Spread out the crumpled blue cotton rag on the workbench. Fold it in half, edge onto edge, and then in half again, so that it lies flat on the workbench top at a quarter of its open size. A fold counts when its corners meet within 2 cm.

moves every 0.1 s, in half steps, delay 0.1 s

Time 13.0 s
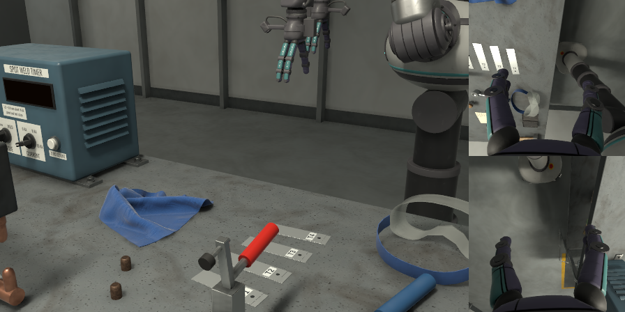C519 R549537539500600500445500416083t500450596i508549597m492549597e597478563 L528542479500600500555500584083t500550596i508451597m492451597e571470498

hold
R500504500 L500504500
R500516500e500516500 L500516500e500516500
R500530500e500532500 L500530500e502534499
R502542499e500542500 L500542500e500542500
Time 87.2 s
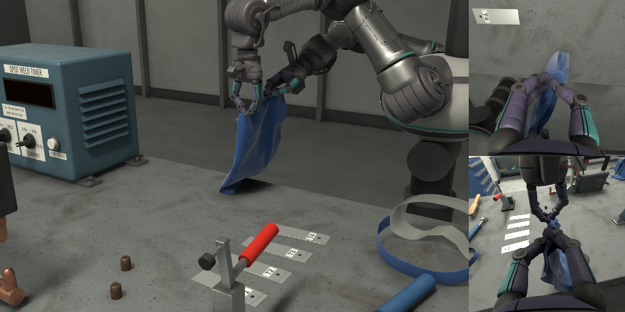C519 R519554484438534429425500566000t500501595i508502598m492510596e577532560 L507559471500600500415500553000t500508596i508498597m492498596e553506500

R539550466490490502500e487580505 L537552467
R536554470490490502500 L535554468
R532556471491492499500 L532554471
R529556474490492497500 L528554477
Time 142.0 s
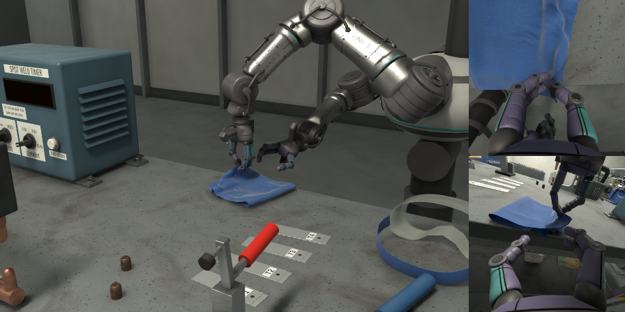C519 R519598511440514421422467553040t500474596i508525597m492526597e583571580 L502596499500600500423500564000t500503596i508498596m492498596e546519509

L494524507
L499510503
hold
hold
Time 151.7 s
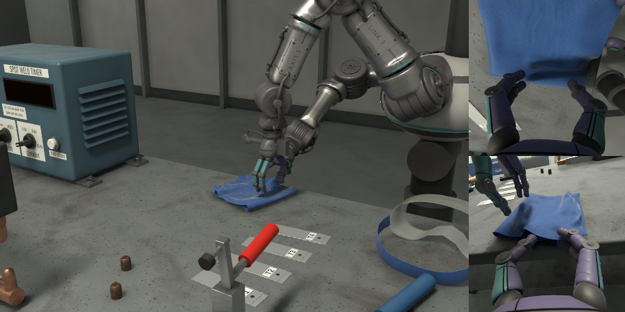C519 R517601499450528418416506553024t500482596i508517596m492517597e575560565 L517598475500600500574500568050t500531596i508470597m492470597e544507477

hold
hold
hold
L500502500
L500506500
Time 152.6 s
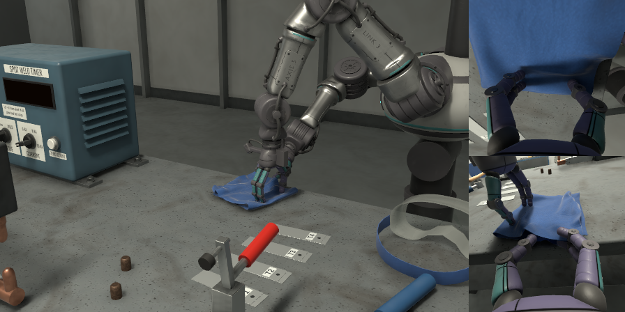C519 R517601499450528418416506553024t500482596i508517596m492517597e575560565 L517601475500600500575500566050t500531596i508470597m492470597e542509477

hold
hold
R507500514499500498500t500504500i500497500m500497500
R510496528499502496500t500503500i500499500m500498500
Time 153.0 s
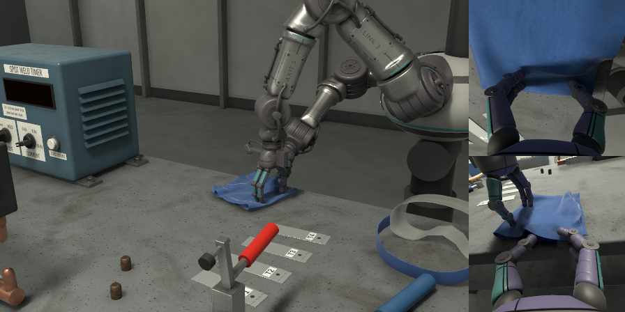C519 R518601500450528418416507553023t500483596i508517597m492517597e575560566 L517602475500600500575500566050t500531596i508470597m492470597e542509477

R501488532496508489500t500507498i500495499m500494498 L500504500
R488478526493514481500t500512496i500491498m500490497
R480476516492514479500t500501500i500500501m500499500 L500502500
R479480508491512482500t500499501i500501501m500501501 L500502500
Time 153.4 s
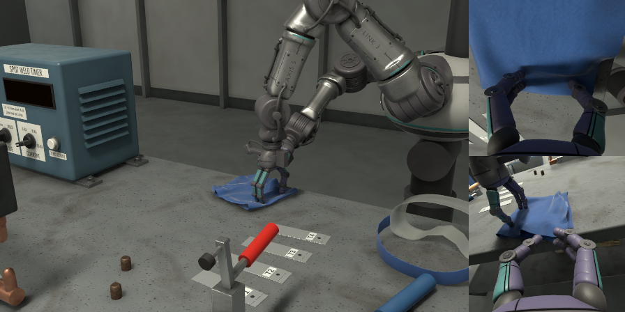C519 R516597506447530421422519559007t500492594i508511596m492510595e576556570 L517602475500600500575500566050t500531596i508470597m492470597e542509477

R486488503494508489500t500494502 Lt500500501
hold
hold
hold
hold
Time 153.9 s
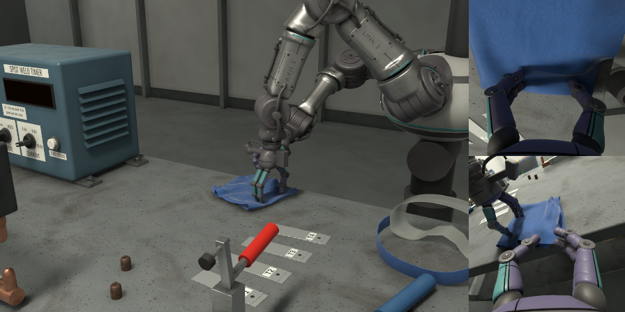C519 R514596506446531422425524561016t500486596i508513597m492513596e575554569 L517602475500600500575500566050t500531597i508470597m492470597e542509477

hold
hold
R500502500
hold
Lt500500499
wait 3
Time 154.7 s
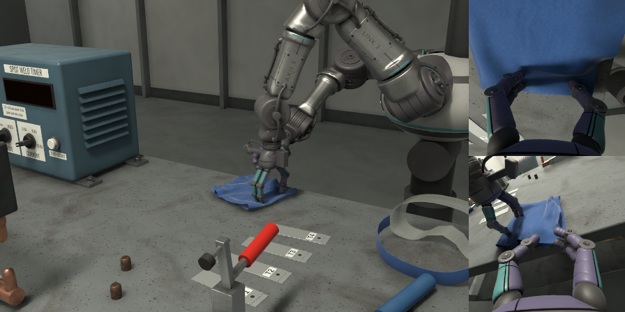C519 R514596506446531422425524561016t500486596i508513597m492513596e575555569 L517602475500600500575500566050t500531596i508470597m492470597e542509477

Re503512507
Re505522513
Re505528513 L500504500
Re507524512 Lt500500501
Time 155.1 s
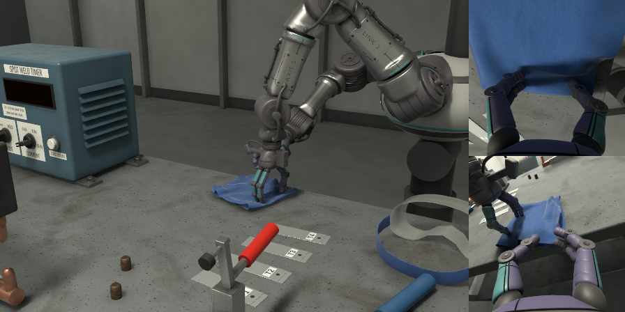C519 R514596506446531422425524561016t500486596i508513597m492513596e576558571 L517602475500600500575500566050t500531596i508470597m492470597e542509477

Re505522509 Lm500500501
L500502500
Re504514505
hold
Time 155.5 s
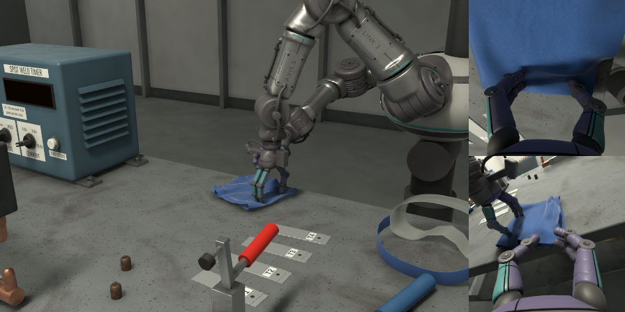C519 R514596506446531422425524561016t500486596i508513597m492513596e577562572 L517602475500600500575500566050t500531596i508470597m492470597e542509477

Re503514503
hold
Re506514504
hold
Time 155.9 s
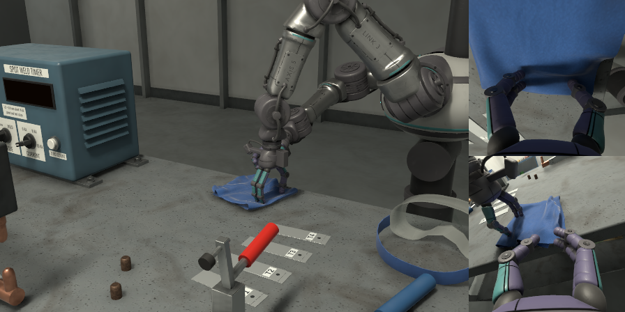C519 R514596506446531422425524561016t500486596i508513597m492513596e578565573 L517601475500600500575500566050t500531596i508470597m492470597e542509477

Re505514502
Re505516502
R500498500e505516502
R497498493509502497500e493482492 Lm500499500
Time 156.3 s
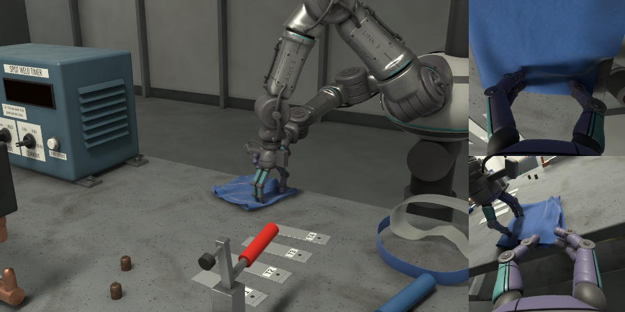C519 R514596506446531422425524561016t500486596i508513597m492513596e579567573 L517601475500600500575500566050t500531596i508470597m492470597e542509477

R492500484523506487500e476432469 Lt500500499i500501501
R490502478532508482500
R487502477535510480500
R490508480530508484500
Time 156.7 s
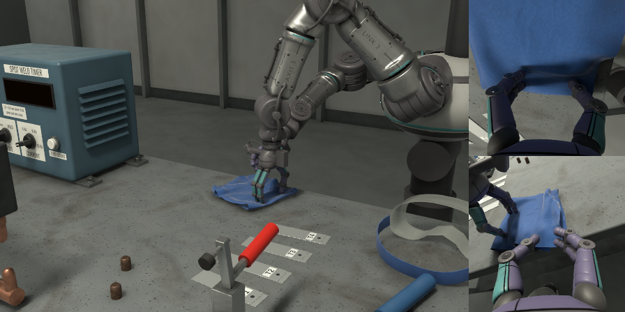C519 R513597502447549431430520568016t500486596i508513597m492513596e575556567 L517602475500600500575500566050t500531596i508470597m492470597e542509477

R494518489518506491500e494498466
R497518497509504497500e497520493
R496510501
Lt500500501i500500499
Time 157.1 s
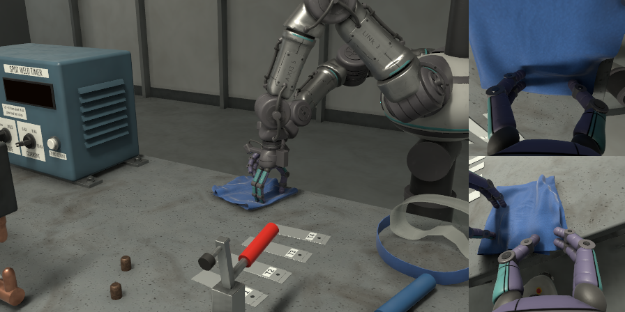C519 R511600501447561440433514573016t500486596i508513597m492513596e574551558 L517602475500600500575500566050t500531595i508470597m492470597e542509477

hold
hold
R500502500
R500504500
R500504500
